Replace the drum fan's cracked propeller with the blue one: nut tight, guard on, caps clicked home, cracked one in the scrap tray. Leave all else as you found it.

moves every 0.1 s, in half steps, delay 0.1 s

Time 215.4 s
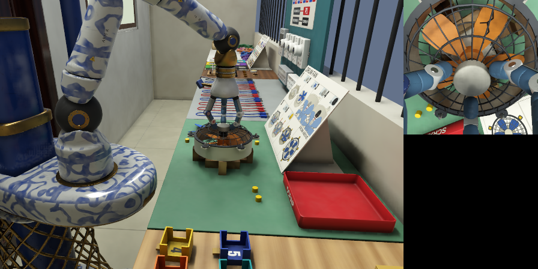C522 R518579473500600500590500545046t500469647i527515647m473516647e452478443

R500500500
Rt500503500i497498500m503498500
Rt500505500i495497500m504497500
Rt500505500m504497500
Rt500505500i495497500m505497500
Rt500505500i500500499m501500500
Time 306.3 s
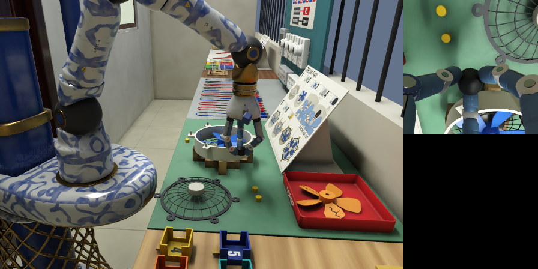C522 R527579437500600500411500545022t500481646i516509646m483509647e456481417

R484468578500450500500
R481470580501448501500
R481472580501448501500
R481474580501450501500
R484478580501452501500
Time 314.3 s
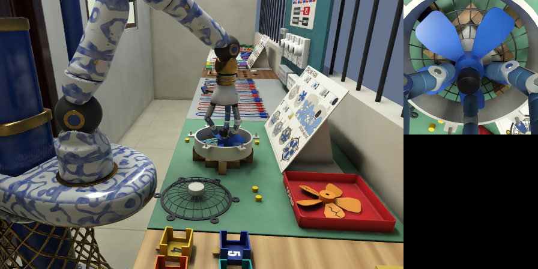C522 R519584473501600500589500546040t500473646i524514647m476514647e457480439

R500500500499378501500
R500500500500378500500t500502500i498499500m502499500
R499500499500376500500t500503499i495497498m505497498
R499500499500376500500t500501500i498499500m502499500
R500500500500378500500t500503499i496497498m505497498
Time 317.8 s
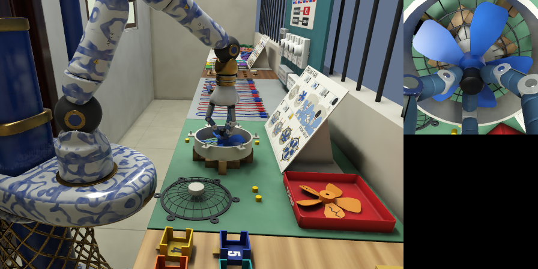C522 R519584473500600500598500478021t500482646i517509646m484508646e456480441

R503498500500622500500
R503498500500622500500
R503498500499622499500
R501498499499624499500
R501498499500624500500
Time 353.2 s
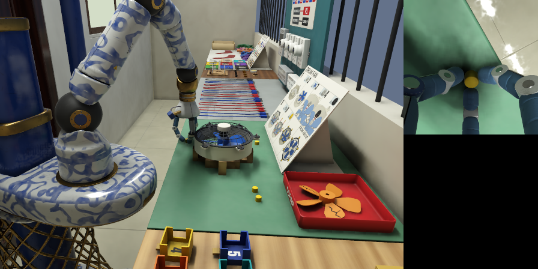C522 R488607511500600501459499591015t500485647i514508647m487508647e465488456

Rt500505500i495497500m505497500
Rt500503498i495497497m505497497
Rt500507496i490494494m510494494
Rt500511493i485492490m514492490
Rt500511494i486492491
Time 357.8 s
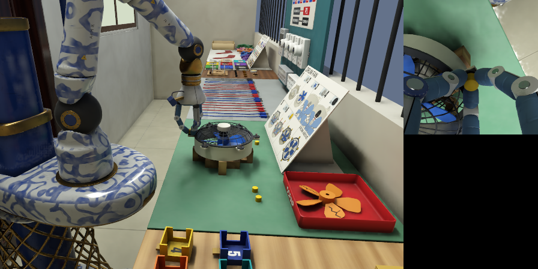C522 R493585476500600500459500591010t500488645i512506646m489507646e439474437

hold
R500504500t500505498i493497497m507496497
R500500500t500499500i499500500m501500500
Ri501500500m499500500
Rt500499500i501500500m499501500
Rt500498500i502501500m499501500
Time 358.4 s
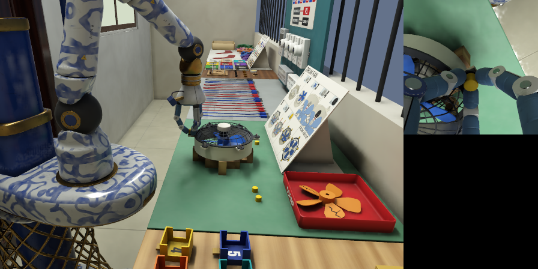C522 R493585476500600500459500591014t500486646i513507646m487507647e439474437

Rt500497500i502501500m498501500
Rt500494500i505503500m494503500
Rt500493500i504503500m493504500
Rt500493501m493504500
R503496500t500494501
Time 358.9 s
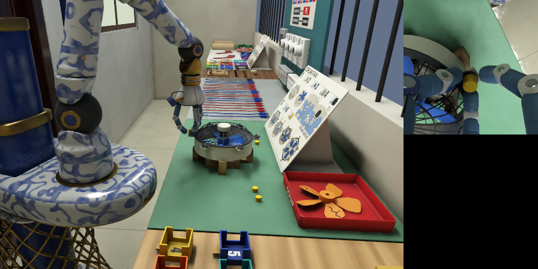C522 R493585476500600500459500591025t500480645i518510646m482511646e439474437

R504476499t500497502m497501501
R506454494t500501500i496498499m504497499
R519450476t500508497i491495496m511493496
R536462454t500511495i487493493m515491493
R553478431t500502501i501500501m501500501
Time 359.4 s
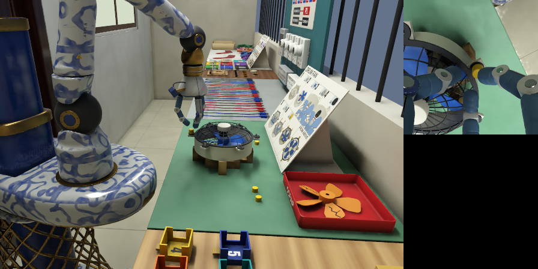C522 R497576471500600500459500591012t500484644i511506643m489506643e434473436

R564490417t500498502i502501502m498501502
R569500410t500495504i507504505m493504505
R570506409t500499500i501501501m499500501
R569514410499502499500t500500501i502501502m498501502
R570518409m499501500
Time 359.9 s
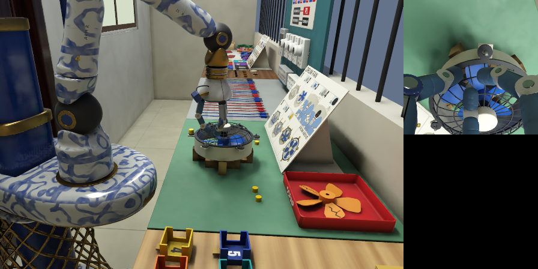C522 R514576447499600501460499591018t500482646i514508646m486508646e444475431

R569524413
R567530412m499501500
R569538413
R564544417
R556558428
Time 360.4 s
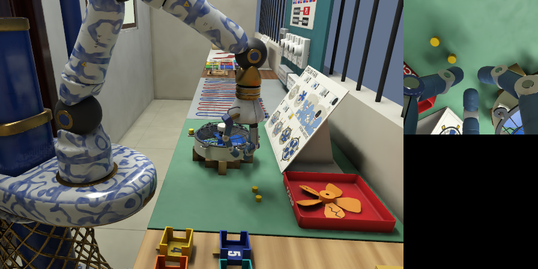C522 R532584424499600500460499592020t500482647i515509647m485509646e461482422

R547568440
R529566463
R513554485
R501532499
hold
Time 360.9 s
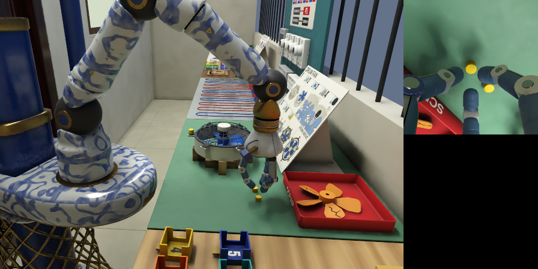C522 R539599415499600500460500592020t500482647i515509647m485509646e472490416

hold
R501498501
R501502501
R503520503
R506536506500502500500
R506538503
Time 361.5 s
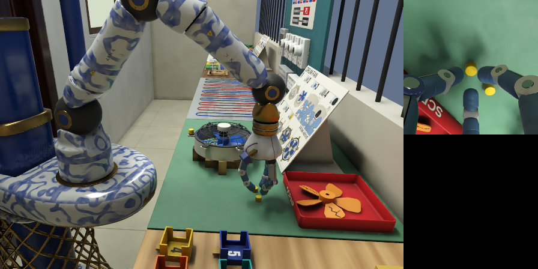C522 R539602416500600500460500592020t500482647i515509647m485509646e474491416

R503528500
R500516500
hold
hold
Rt500503500i497498500m502499500
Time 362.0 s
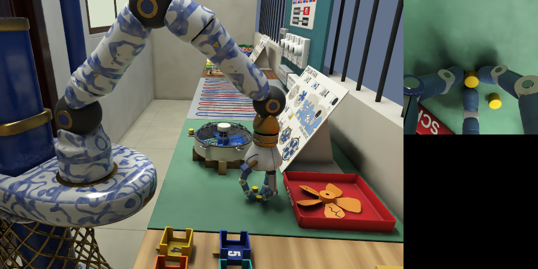C522 R540607416500600500461500592019t500482647i515509647m485509646e476493416

Rt500506500i495497500m504498500
Rm504497500
Rt500506500i495497500m504497500
Rt500503498i495497497m504498498
Rt500507496i490495494m509495495
Rt500511493i486492490m514492491
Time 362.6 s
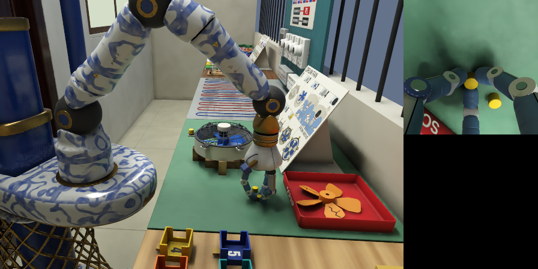C522 R540607416500600500461500592012t500487647i512507648m487508647e476493416

Ri486492491
hold
hold
R499480501e491490508
R499460504e480482511
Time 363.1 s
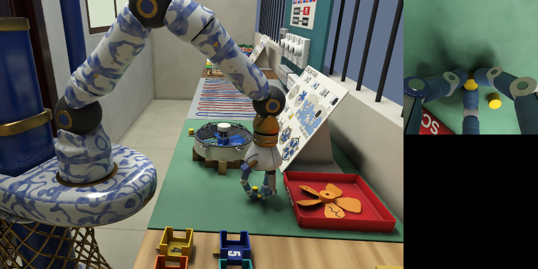C522 R539607416500600500461500592011t500488646i511506646m487507646e475492416

R494440520e469474517
R488432537e463470522
R484426555
R482426565
R482428571
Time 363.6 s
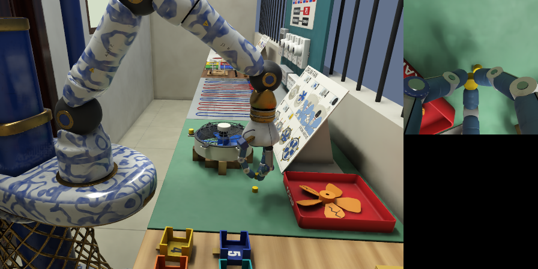C522 R537590425501600500461501592011t500488646i511506646m488507646e465484423

R480432573
R478438575
R480448573
R485466565
R488486551
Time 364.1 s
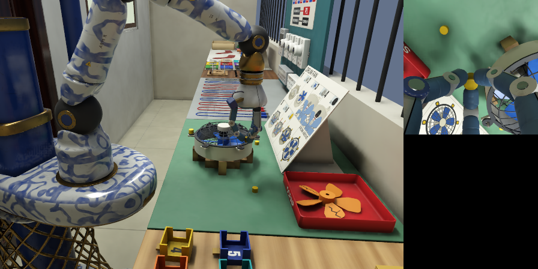C522 R532574445501600500461501592011t500488646i511506646m488507646e457480430

R493510530t500510495i486494493m514492492
R497526511
R500522500
hold
hold
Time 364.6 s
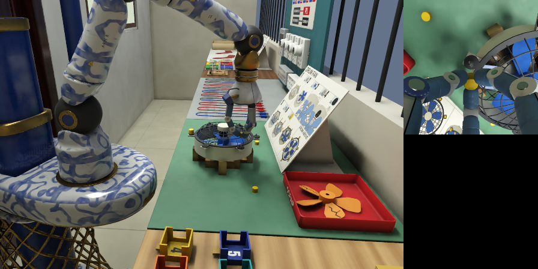C522 R531576450500600500461500592011t500488646i511507647m488507646e459480430

hold
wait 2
R499502499
R499508499
R496510499
R496510499
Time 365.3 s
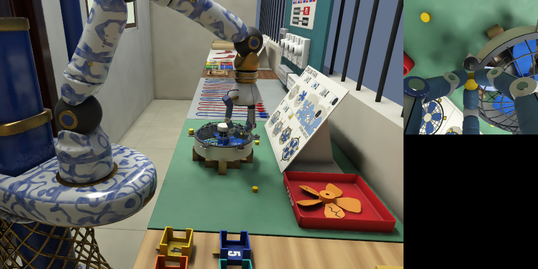C522 R530578450500600500461500592011t500488646i511507647m488507646e459480430

R496510496
R496510496
R497510497
R499510499
R500512500
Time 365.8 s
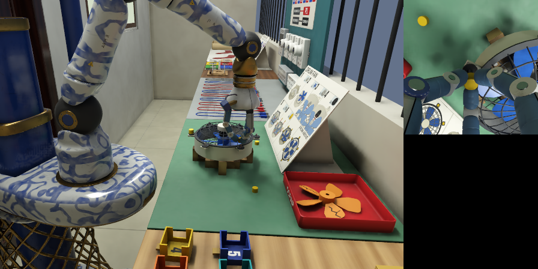C522 R529580449500600500461500592011t500488646i511507647m488507646e459481430

R500512500
R500510500
R500510500
R500512500
R500512500
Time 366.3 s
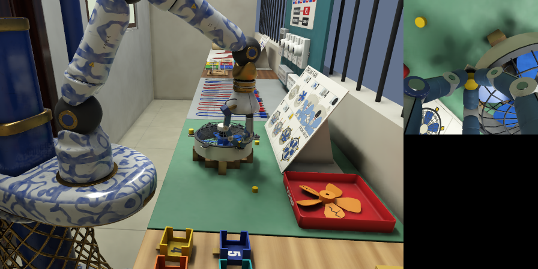C522 R529583449500600500461500592011t500488646i511507647m488507646e461481430

R500512500
R500514500
hold
hold
R499504501t500507497i489495495m511493494
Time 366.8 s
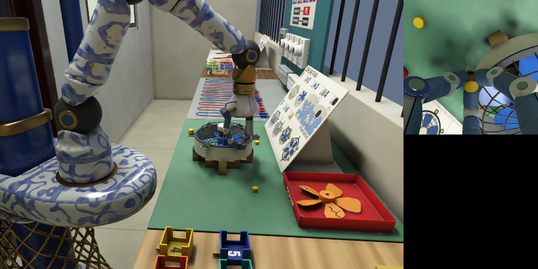C522 R530585449500600500461500592010t500488646i511506646m488507646e461481430

R500500500t500503499i496498498m504497498
R500500500t500499500i501500500m500501500
Ri501501500m499501500
Rt500498500i501501500m499501500
Rt500498500i501501500m498501500
Rt500494500i505503500m496502500
Ri506504500m494503500
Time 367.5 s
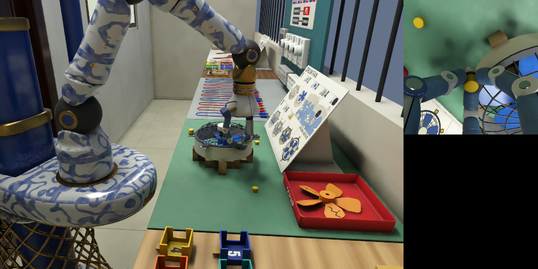C522 R530584449500600500461500592016t500485646i513507647m485509646e461481430

Rt500495500
Rm496503500
hold
R500496500m498502501
R499476501
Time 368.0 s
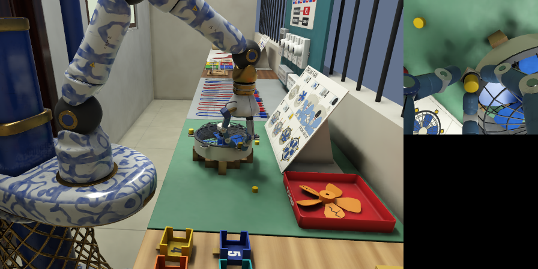C522 R530584449500600500461500592028t500479646i518510646m480511646e461481430

R500454506t500502500i498500500m500500501
R505446526t500503500i497499500m504498500
R512452550i497498500m505497500
R519468577t500501500m502499499
R523480598t500505498i494496497m506496497
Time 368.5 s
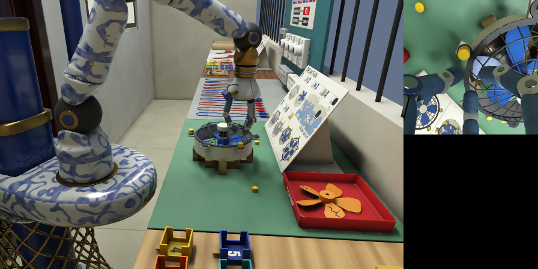C522 R532573459500600500461500592022t500482646i516509646m483510647e460481433

R526490606t500500501i499500500m502499500
R527498611501498499500t500499501i501500501
R526506609t500498501
R526514609
R524524608
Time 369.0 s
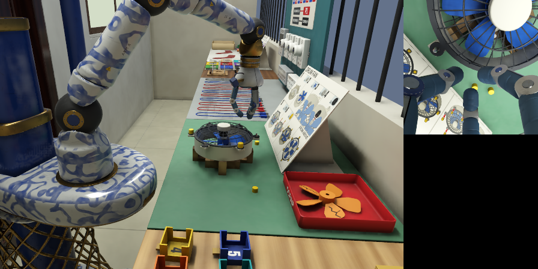C522 R539573488500600500460500592020t500482647i515508647m485509647e473490444

R525532602
R523544598
R522558591
R519574574
R515582552
